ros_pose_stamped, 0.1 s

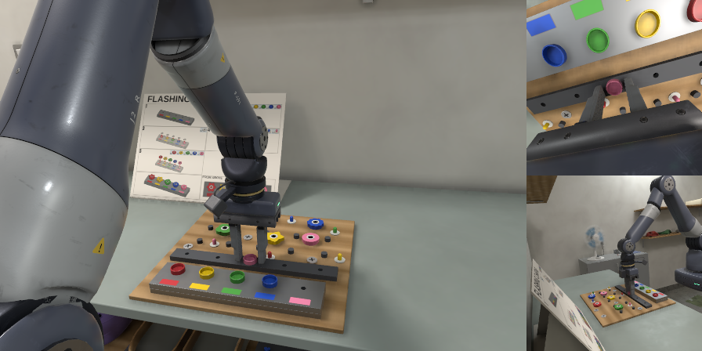R 510 -19 33, 0 1 -100, 0 100 1, 35. Base. Camera -50 -216 417, 90 26 -36, 26 -96 -5
pose: {position: {x: 0.5100, y: -0.0192, z: 0.0329}, orientation: {x: -0.002, y: 1.000, z: 0.003, w: 0.001}}
gripper: {position: 0.0348}
base: {forward: 0.0000, left: 0.0000, turn_left: 0.000}

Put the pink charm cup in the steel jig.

pose: {position: {x: 0.5094, y: -0.0193, z: 0.0333}, orientation: {x: -0.002, y: 1.000, z: 0.003, w: 0.001}}
gripper: {position: 0.0208}
